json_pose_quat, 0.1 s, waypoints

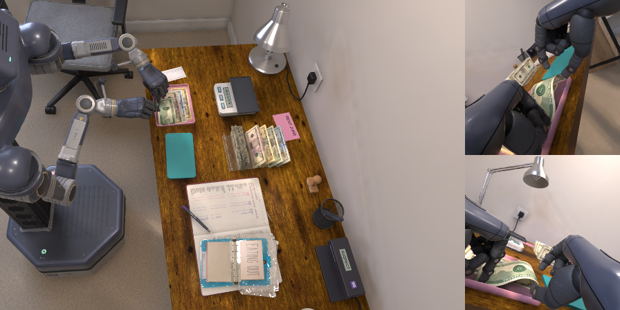R 410 177 60, 70 10 -71, 72 -11 69, 14, tips 15 26 125, 15 67 125, 6 44 74, -10 40 66, -21 39 60. L 428 261 15, 26 -34 -90, -56 71 -43, 0, tips 21 -44 80, 17 -49 125, 6 -43 75, -10 -41 66, -22 -39 60. Base. Camera 447 -671 1317, 17 46 -87, 99 -9 14
{"right": {"position": [0.410, 0.177, 0.060], "rotation": [0.218, 0.674, 0.632, 0.314], "gripper": 0.014, "thumb": [0.015, 0.026, 0.125], "index": [0.015, 0.067, 0.125], "middle": [0.006, 0.044, 0.074], "ring": [-0.010, 0.040, 0.066], "little": [-0.021, 0.039, 0.060]}, "left": {"position": [0.428, 0.261, 0.015], "rotation": [0.067, -0.322, 0.921, -0.208], "gripper": 0.000, "thumb": [0.021, -0.044, 0.080], "index": [0.017, -0.049, 0.125], "middle": [0.006, -0.043, 0.075], "ring": [-0.010, -0.041, 0.066], "little": [-0.022, -0.039, 0.060]}, "base": [0.000, 0.000, 0.000]}

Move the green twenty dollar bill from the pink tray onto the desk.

{"right": {"position": [0.426, 0.178, 0.047], "rotation": [0.216, 0.674, 0.633, 0.313], "gripper": 0.013, "thumb": [0.014, 0.027, 0.124], "ring": [-0.009, 0.040, 0.066]}, "left": {"position": [0.429, 0.261, 0.014], "rotation": [0.065, -0.318, 0.923, -0.204], "thumb": [0.022, -0.044, 0.080], "index": [0.017, -0.049, 0.124], "middle": [0.006, -0.043, 0.074], "ring": [-0.010, -0.041, 0.067], "little": [-0.022, -0.038, 0.061]}}
